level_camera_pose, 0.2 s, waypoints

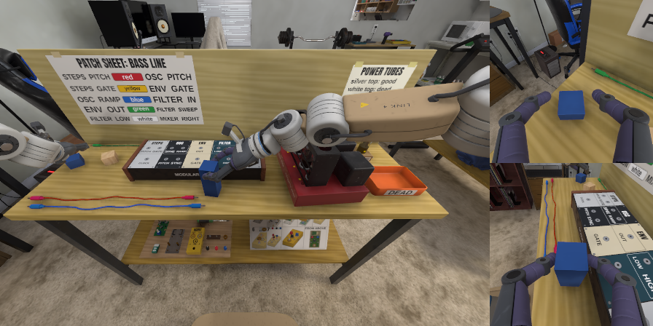R -94 323 341, -80 58 13, 16 0 99, 37, tips 0 -27 146, 0 27 146. L -614 367 465, -54 55 64, 77 0 64, 60, tips 0 39 146, 0 -38 147. Base. Head 0 41. Camera 422, 0 66 75, 100 0 0
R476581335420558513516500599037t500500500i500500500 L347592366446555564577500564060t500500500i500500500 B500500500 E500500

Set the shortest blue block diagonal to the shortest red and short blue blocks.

R476581335420558513516500599022t500509497i500486496 L346592366446555564577500564060
